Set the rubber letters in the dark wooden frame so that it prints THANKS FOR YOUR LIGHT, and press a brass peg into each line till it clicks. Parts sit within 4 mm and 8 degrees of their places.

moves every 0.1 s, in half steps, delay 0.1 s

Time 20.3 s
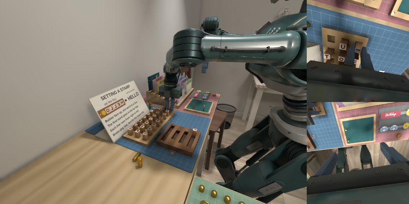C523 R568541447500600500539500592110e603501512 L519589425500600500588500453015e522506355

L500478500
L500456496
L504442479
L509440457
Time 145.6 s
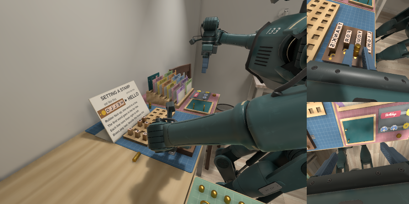C523 R568541447500600500539500592110e603501512 L524582362539557573588500453022e550510280

L500500498470500515500
L500502500470500517500
L500500500468502518500
L500500500468500516500
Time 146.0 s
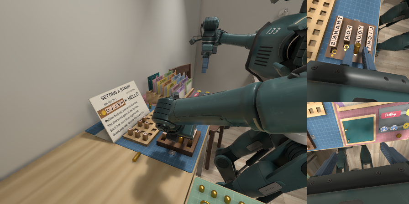C523 R568541447500600500539500592110e603501512 L524582362531576558588500453022e551508279

L500502500468500516500e485482514
L500502500470500517500
L500500500470500517500
L500502498470500515500
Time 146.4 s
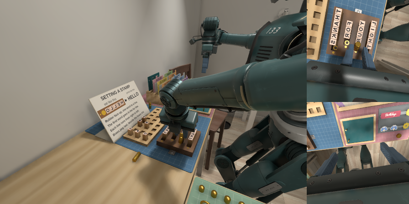C523 R568541447500600500539500592110e603501512 L524581362521590538588500453022e549504281

L500500500468500516500
L500500500468500518500
L500500500470500517500
L500502500470500515500
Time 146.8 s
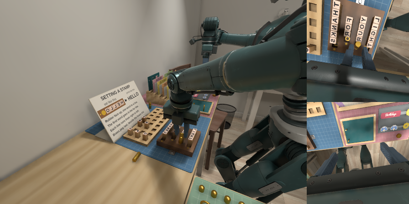C523 R568541447500600500539500592110e603501512 L524581362509598516588500453022e543501287

L500500500475500513500
hold
hold
L500502500500500500500
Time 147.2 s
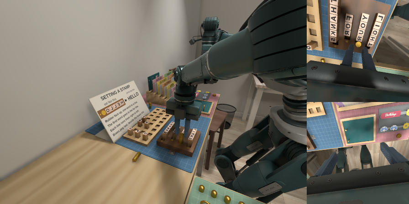C523 R568541447500600500539500592110e603501512 L524581362500600499588500453022e537499294

L500500500500500500478
L500500500
hold
hold
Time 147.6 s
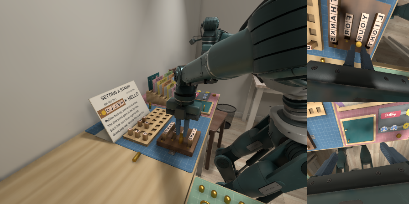C523 R568541447500600500539500592110e603501512 L524581362500600499588500453011e537499294

hold
hold
hold
hold
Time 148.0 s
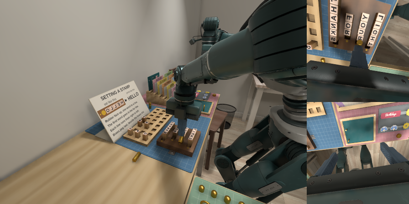C523 R568541447500600500539500592110e603501512 L524581362500600500588500453000e537499294

L502506500
L500510500
L502514500
L502518502
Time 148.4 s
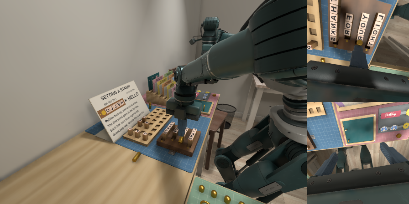C523 R568541447500600500539500592110e603501512 L524582362500600500588500453000e537499294

L502522502
L504524504
L507524507
L509530505
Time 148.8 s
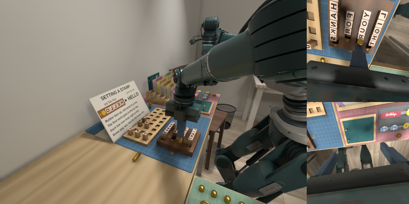C523 R568541447500600500539500592110e603501512 L523583361499600499588501453000e537499294

L509534505
L511536507
hold
R496500502500500500500
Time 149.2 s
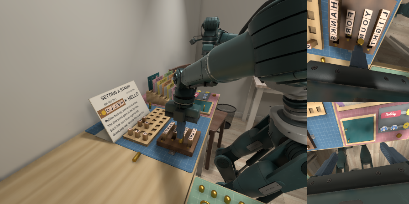C523 R568541447500600500539500592110e603501512 L522583361498600499588501453000e537500294

hold
hold
L513536509
L513538509
hold
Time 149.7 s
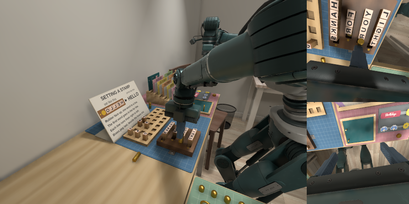C523 R568541447500600500539500592110e603501512 L522583361498600499588501453000e537500294

hold
hold
L515510510
L515490508
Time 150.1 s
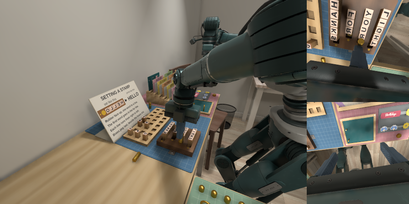C523 R568541447500600500539500592110e603501512 L522584361498600498588501453000e537500294

L509482511
hold
hold
R500502500
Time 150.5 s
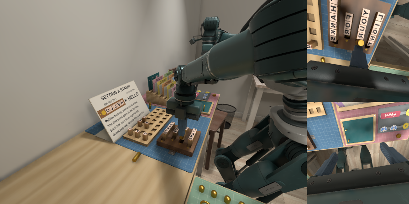C523 R568541447500600500539500592110e603501512 L524581362500600499588500453000e537499293

hold
hold
hold
L500506502
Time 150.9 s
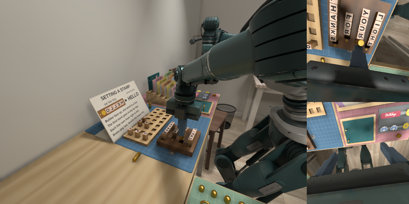C523 R568541447500600500539500592110e603501512 L524581362500600499588500453000e537499293

L500508500
L500508500
L500508502
L500508502
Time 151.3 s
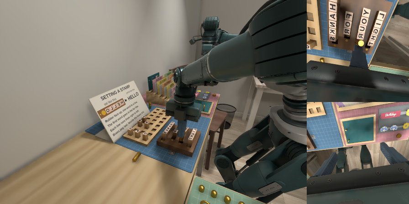C523 R568541447500600500539500592110e603501512 L523582361500600499588500453000e537500293

L500506502
L500506502
L500508502
L502508500
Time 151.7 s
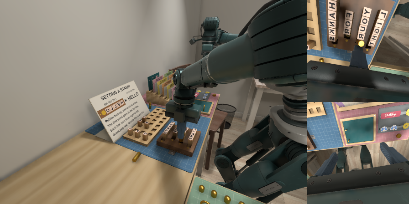C523 R568541447500600500539500592110e603501512 L523584361500600499588500453000e537500293

L502506500
L502506502
L500508502
L500510500
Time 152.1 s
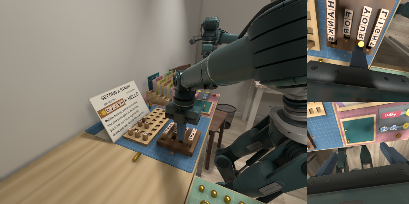C523 R568541447500600500539500592110e603501512 L523585360500600499588500453000e537501293

L500508500
L500508502
L502506502
L502504502
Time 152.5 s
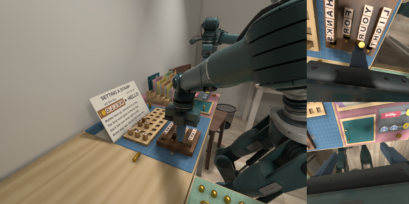C523 R568541447500600500539500592110e603501512 L523587360500600499588500453000e537501293

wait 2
L500502502
L500502500
L498502496
L495500494
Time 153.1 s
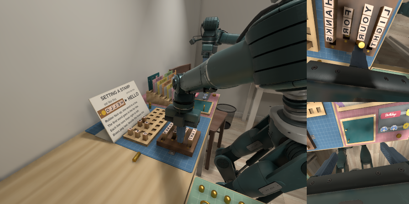C523 R568541447500600500539500592110e603501512 L523587360500600499588500453000e537501293

L495498491
L495492491
L497484494
L498476498
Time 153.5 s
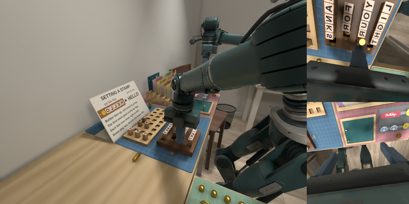C523 R568541447500600500539500592110e603501512 L522587358500600500588500453000e539502291

L500472500
L502474500
L500484500
hold
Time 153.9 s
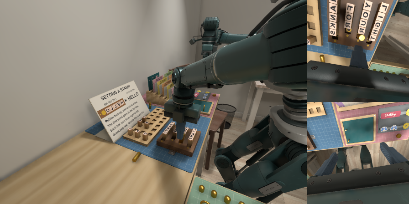C523 R568541447500600500539500592110e603501512 L522581358500600500588500453000e540500290

hold
hold
L502500502500500500524
hold
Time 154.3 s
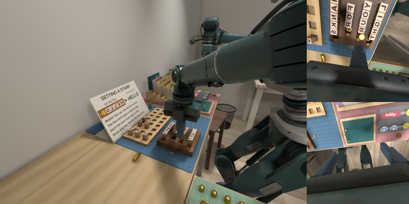C523 R568541447500600500539500592110e603501512 L522580358500600500588500453000e540500290

L500500500
hold
hold
hold
